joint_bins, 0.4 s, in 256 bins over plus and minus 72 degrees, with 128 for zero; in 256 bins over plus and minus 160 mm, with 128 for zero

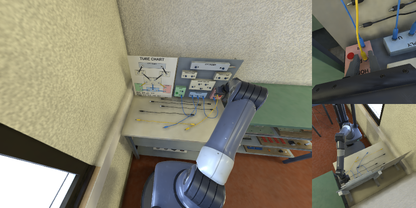R joints 28 63 47 19 46 -39, 717 -287 874, 49 0 -87, -1 100 0, 24. Torso joints 463. Camera 20 161 1486, 66 7 -75, 11 -99 0

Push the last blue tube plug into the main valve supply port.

131 116 142 131 128 122 55 128
